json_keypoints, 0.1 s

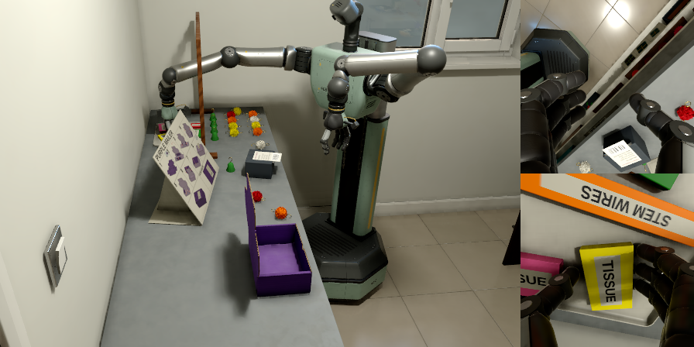R 602 -593 21, 0 1 -100, 23 97 1, 63, tips 0 -41 145, 23 40 146, 0 40 146, -23 40 147. L 412 239 198, 0 1 -100, 100 0 0, 49, tips 0 34 145, 23 -33 146, 0 -32 146, -23 -32 146. Base. Camera 1695 1232 981, -59 -64 -49, -74 67 1
{"right": {"points": [602.2, -594.1, 141.5, 592.6, -633.6, 21.2, 611.5, -552.7, 21.8], "thumb": [0.0, -41.2, 144.9], "index": [23.0, 40.0, 146.4], "middle": [0.0, 39.6, 146.5], "ring": [-23.0, 39.7, 146.6]}, "left": {"points": [412.1, 237.6, 317.6, 446.2, 238.9, 197.6, 377.5, 238.6, 197.7], "thumb": [0.0, 34.4, 144.6], "index": [23.0, -32.5, 146.3], "middle": [0.0, -32.0, 146.5], "ring": [-23.0, -32.4, 146.5]}, "base": [0.0, 0.0, 0.000]}

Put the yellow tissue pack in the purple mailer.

{"right": {"points": [602.0, -594.1, 140.4, 593.0, -629.8, 20.2, 610.1, -556.9, 20.6], "thumb": [0.0, -36.2, 144.9], "index": [23.0, 35.0, 146.4], "middle": [0.0, 34.5, 146.5], "ring": [-23.0, 34.7, 146.6]}, "left": {"points": [412.6, 237.3, 317.5, 446.8, 238.6, 197.4, 377.7, 238.3, 197.6], "thumb": [0.0, 34.8, 144.9], "index": [23.0, -32.8, 146.3], "middle": [0.0, -31.4, 146.8], "ring": [-23.0, -32.2, 146.3]}, "base": [-0.2, 0.0, 0.000]}
